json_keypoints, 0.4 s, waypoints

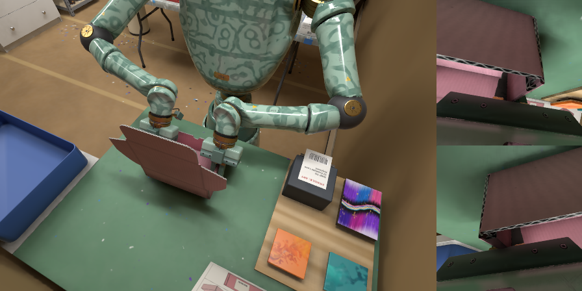R 493 -77 841, 51 2 -86, -4 100 -1, 9. L 490 133 849, 56 4 -83, -6 100 1, 10. Base. Camera 779 269 1474, -53 -23 -81, -42 91 1
{"right": {"points": [431.6, -78.7, 944.4, 493.5, -91.4, 841.3, 492.3, -62.3, 841.1]}, "left": {"points": [422.8, 128.6, 948.6, 489.3, 147.9, 849.5, 491.0, 117.9, 849.4]}, "base": [0.0, 0.0, 0.000]}

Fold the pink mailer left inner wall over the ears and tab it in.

{"right": {"points": [429.9, -78.6, 929.2, 495.6, -91.4, 828.7, 494.7, -64.4, 828.3]}, "left": {"points": [424.5, 130.1, 929.1, 489.8, 148.7, 829.1, 491.4, 119.5, 828.9]}}
